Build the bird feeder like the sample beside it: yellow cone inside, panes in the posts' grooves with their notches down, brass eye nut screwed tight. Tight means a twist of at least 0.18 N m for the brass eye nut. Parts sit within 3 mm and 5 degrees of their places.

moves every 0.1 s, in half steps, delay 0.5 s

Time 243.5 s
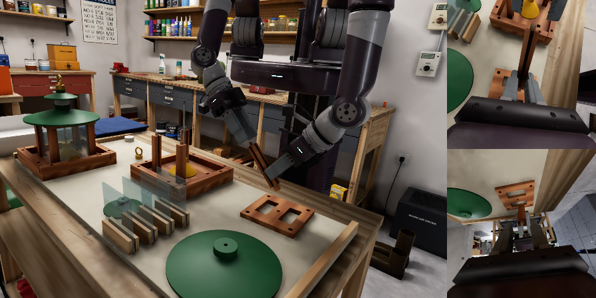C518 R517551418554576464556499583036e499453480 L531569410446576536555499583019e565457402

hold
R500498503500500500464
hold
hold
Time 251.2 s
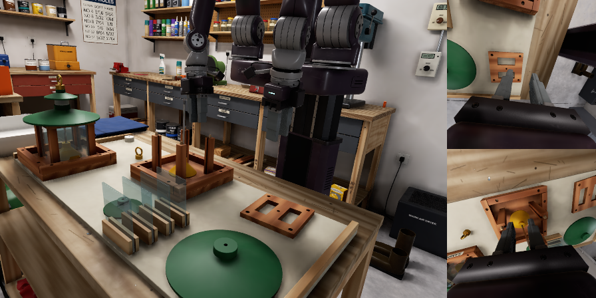C518 R477551465513598485575481437028e487432496 L532546417503600509567492574036e545422428

R464554541493498522500
R476552527495498513500 L501500501
R485546519
R492532512
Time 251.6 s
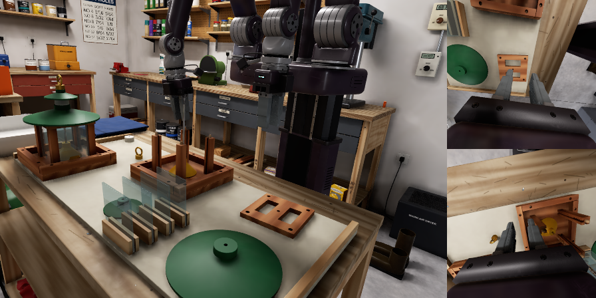C518 R462556484509600503576495435028e475434498 L528541421500600500569500572036e546417435

R495520507499500501500
R501508504
R503502503
hold
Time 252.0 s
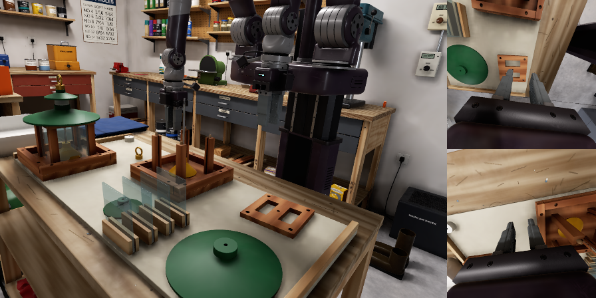C518 R455567491500600500576500435028e469442500 L528541421500600500569500573036e546417436

hold
hold
hold
hold
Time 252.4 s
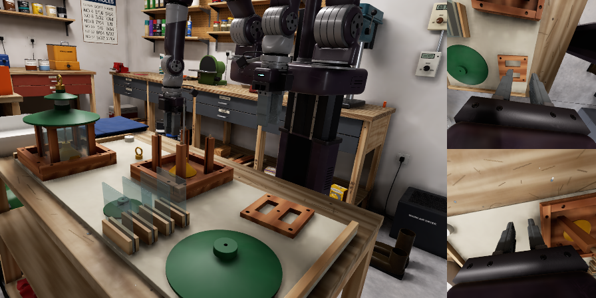C518 R455570492499600499576500435028e467445500 L528541421500600500569500573036e546417436

R503498500
hold
hold
hold
B499500495
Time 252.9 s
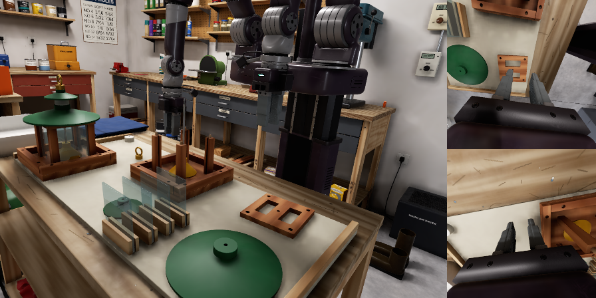C518 R455570491499600499576500435028e467445500 L528541421500600500569500573036e546417436

B496499484
B492498470
B489497458
B486497446
B484497437
B482497431
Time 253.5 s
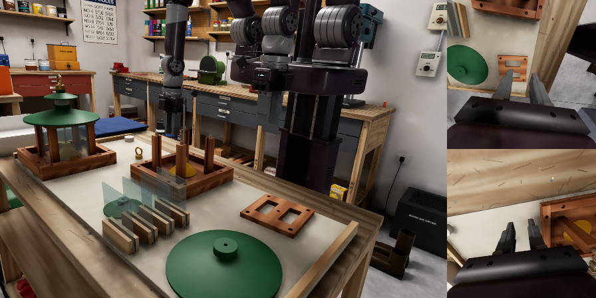C518 R455570493499600499576500434028e468445503 L527541422500600500570500572036e545417436

B481497427
B481496426
B482496429
B483497435
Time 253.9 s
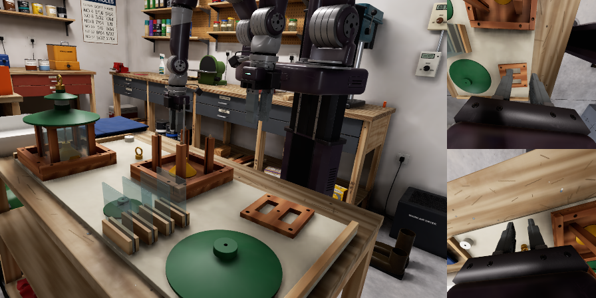C518 R458570511499600499566500425028e472445521 L519541431500600500579500561036e538417444

B486497444
B488498454
B491498466
B495499479
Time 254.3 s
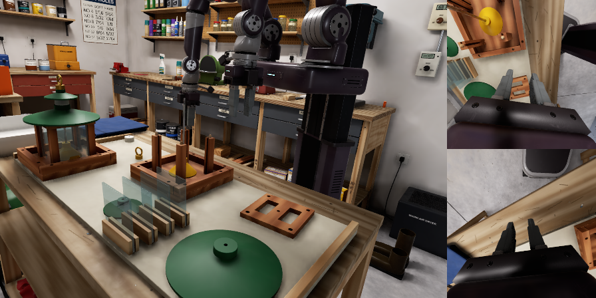C518 R467570539499600499547500412028e484445546 L510541447500600500591500542036e531417456

B499500490
B501502490
B502505479
B502509464
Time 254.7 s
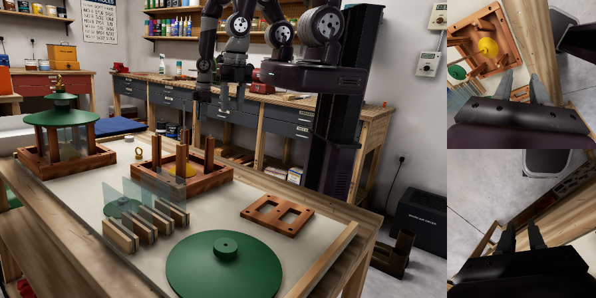C518 R478570558499600499533500405028e494445560 L505541460500600500596500527036e527417464

B503512452
B505514442
B506516434
B506518428
